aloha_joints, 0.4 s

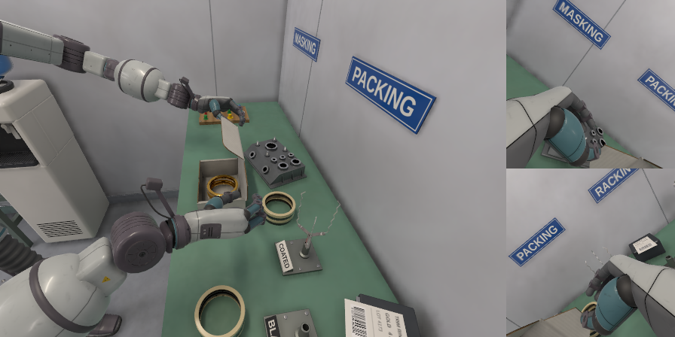R joints 37 19 -39 100 13 -34 96, 755 93 982, 31 89 -34, 94 -34 -1, 32, tips 21 32 153, 30 84 154, 5 84 155. L joints 10 68 -16 97 7 -2 137, 698 497 985, 60 -73 -34, -77 -64 0, 32, tips 22 -32 154, 30 -84 154, 6 -84 154. Torso joints 542. Base. Camera 776 -308 1400, 0 78 -62, 100 2 2
[0.174, 1.194, -0.279, 1.697, 0.124, -0.026, 2.385, 0.27, 0.022, -0.032, 0.154, 0.030, -0.084, 0.154, 0.006, -0.084, 0.154, 0.642, 0.331, -0.677, 1.745, 0.220, -0.585, 1.672, 0.27, 0.021, 0.032, 0.153, 0.030, 0.084, 0.154, 0.005, 0.084, 0.155, 0.542, 0.000, 0.000, 0.000]

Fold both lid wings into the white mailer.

[0.173, 1.191, -0.282, 1.698, 0.121, -0.036, 2.382, 0.27, 0.022, -0.032, 0.154, 0.030, -0.084, 0.154, 0.006, -0.084, 0.154, 0.660, 0.322, -0.686, 1.718, 0.217, -0.583, 1.678, 0.27, 0.022, 0.033, 0.153, 0.030, 0.083, 0.155, 0.006, 0.084, 0.155, 0.543, 0.000, 0.000, 0.000]
